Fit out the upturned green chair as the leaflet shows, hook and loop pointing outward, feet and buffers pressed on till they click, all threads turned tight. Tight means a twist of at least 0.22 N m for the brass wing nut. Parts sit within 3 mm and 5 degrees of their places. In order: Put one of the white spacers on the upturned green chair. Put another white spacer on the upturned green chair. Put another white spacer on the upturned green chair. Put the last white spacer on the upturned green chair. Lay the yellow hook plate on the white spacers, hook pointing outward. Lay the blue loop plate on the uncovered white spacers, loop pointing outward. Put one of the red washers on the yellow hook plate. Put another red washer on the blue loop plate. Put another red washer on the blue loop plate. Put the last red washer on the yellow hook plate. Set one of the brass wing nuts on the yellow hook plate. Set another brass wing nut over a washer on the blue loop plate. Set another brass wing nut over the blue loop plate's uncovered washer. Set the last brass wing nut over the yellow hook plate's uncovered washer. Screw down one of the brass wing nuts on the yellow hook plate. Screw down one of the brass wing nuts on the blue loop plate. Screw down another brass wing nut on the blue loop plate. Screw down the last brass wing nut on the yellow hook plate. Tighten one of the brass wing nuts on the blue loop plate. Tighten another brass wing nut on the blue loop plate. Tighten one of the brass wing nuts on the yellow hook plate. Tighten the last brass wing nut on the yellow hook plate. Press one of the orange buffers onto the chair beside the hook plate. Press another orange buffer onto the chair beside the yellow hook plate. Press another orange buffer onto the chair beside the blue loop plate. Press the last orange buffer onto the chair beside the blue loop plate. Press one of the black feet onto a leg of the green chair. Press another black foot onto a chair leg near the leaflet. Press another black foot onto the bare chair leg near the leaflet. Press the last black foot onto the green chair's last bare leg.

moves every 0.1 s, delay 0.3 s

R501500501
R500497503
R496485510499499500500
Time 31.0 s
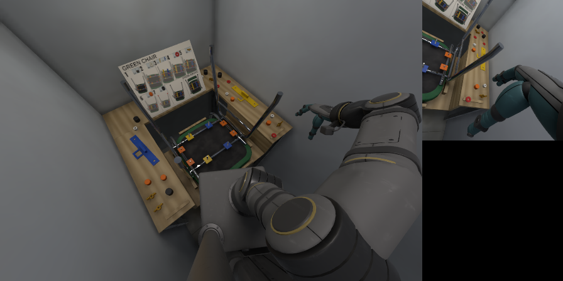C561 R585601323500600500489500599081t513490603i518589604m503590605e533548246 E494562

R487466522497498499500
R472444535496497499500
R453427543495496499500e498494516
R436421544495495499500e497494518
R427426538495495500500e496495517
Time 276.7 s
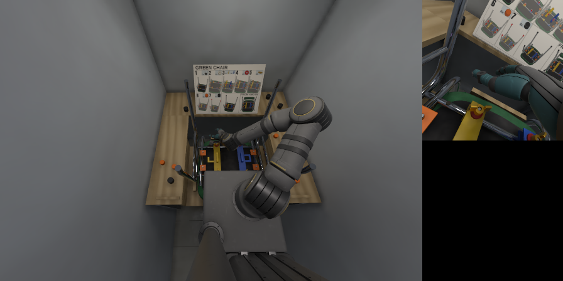C562 R510683352471596502509501600037t561559583i523608593m504608601e575579316 E500562

Rt493483510i492453522m499443511
Rt483471510i493435517m501419484
Rt474463502i497445506m502434462
Rt476468495i500466498m503467461
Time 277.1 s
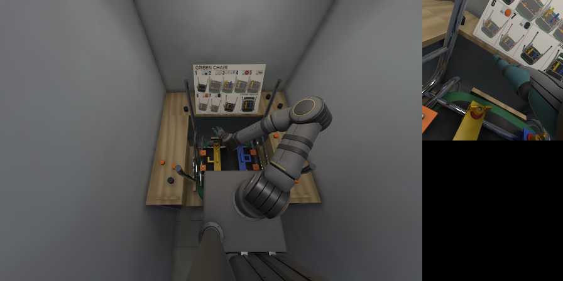C562 R510683352471596502509501600020t552584565i521613590m504620594e575579316 E500562

Ri500487498
Rt492490497m500499493
hold
R500499501500500499500t497497499i500499500m500500498
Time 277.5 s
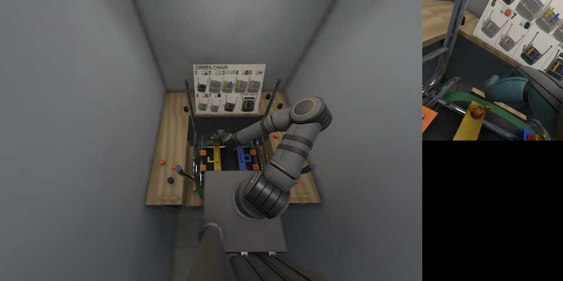C562 R510683352471596502509501600000t528549572i514548606m505538570e575579316 E500562

R500499502500499496500i500497499
R499499502501497491500t498498499i501496499
R499501501502495486500
R499502499503494483500
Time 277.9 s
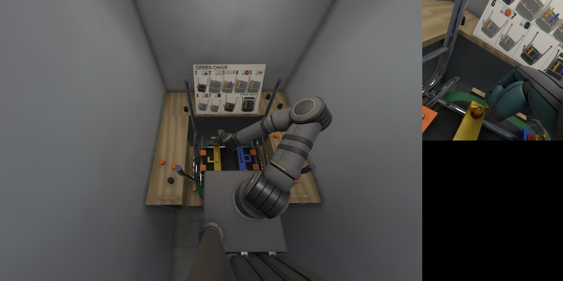C562 R510683352471596502509501600000t520539569i514545606m505537563e575579317 E500562

R500503498504494482500
R500505498504495484500
R500510498503496488500
R500511499502498492500
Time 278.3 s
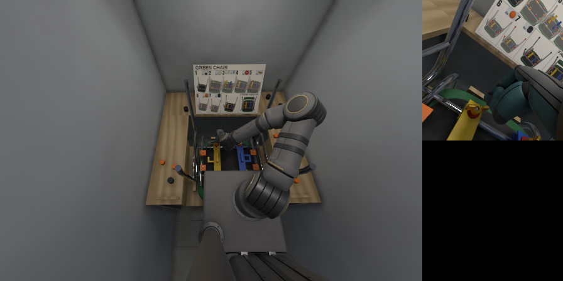C562 R510683353483599502504498600000t518537568i515541605m505537562e568576319 E500562

R500509499e495510506
hold
hold
hold
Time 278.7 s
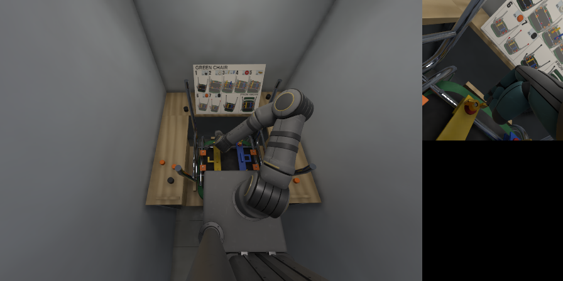C561 R506689353497600506499494600000t518537568i515541605m505537562e556580323 E500562

hold
R499503509
R497506515
R497511515
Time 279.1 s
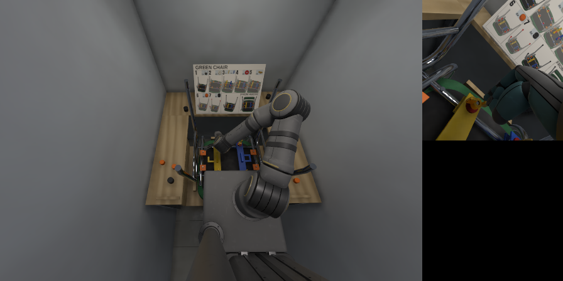C561 R506690353499600506499494600000t518537568i515541605m505537562e556581324 E500562

R498514510
R501513505
R504510503
R510506500
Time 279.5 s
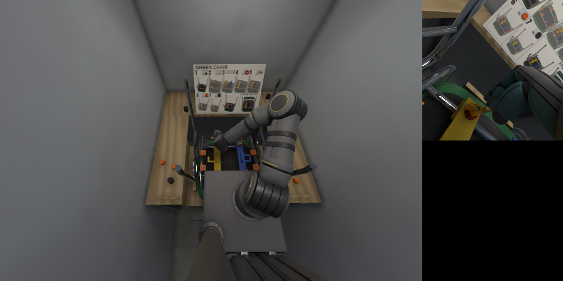C561 R505692357499600506499494600000t518537568i515541605m505537562e555583325 E500562

R516503498
R519501491
R517500485e514499495
R509499479e510501497
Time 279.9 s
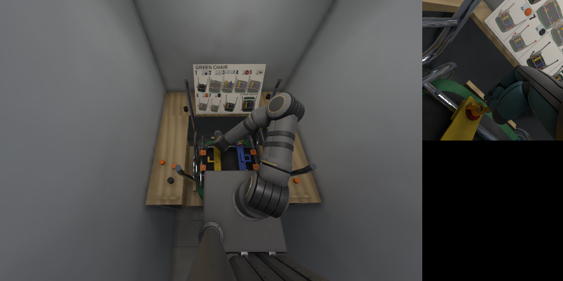C561 R506695358499600506499494600000t518537568i515541605m505537562e555586326 E500562

R502499477i500498499
R492499478
R484500482
R478500490i501494498
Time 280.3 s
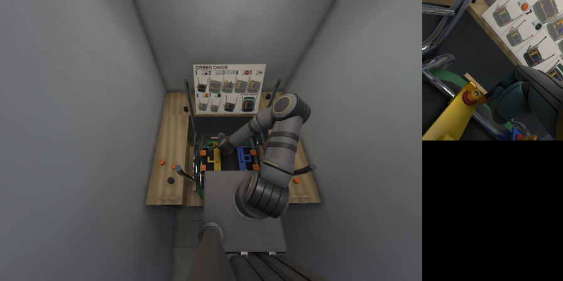C561 R511695353499600506499494600000t518537568i514543605m505537562e559586325 E500562

R476500498i501492497
R478500508i501495499
R482500516i500499500
R490500522e495503502
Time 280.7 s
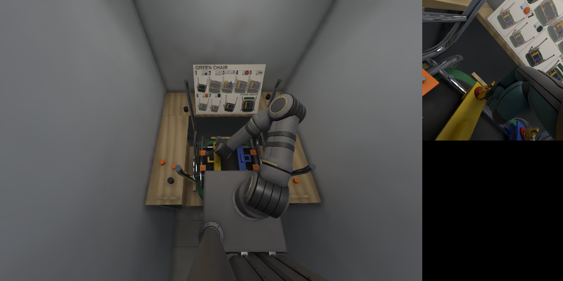C562 R512692347499600506499494600000t518537568i514541605m505537562e562584325 E500562

R498500524
R508501522
R516501518
R523500511i499503501
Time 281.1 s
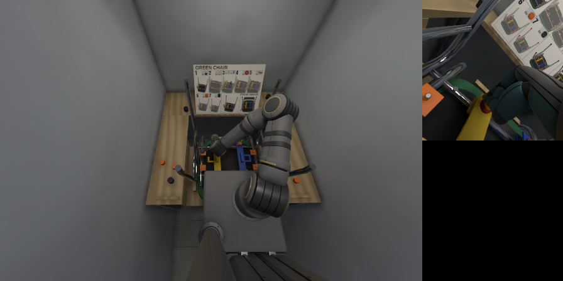C561 R501696353499600506499494600000t518537568i515537603m505537562e553589328 E500562

R525500502
R523500492i499504501
R520500485
R512499479i499503501e510500496
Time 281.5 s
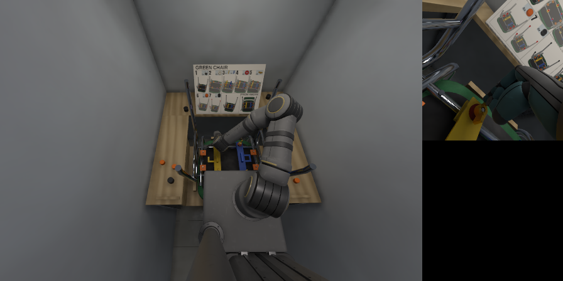C561 R506696358499600506499494600000t518537568i515537604m505537562e555588327 E500562

R503499476i499503501e505502499
R493499477i499503501e499505502
R485499481e492507505
R479500489i500498499e488508507
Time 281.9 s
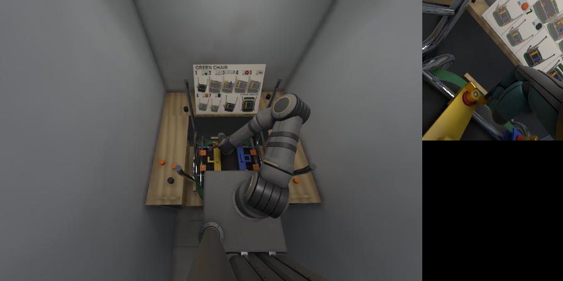C561 R511696353499600506499494600000t518537568i514541605m505537562e559586325 E500562

R476500497i500498499
R477500507
R481500515i500498500
R489500522i500498500
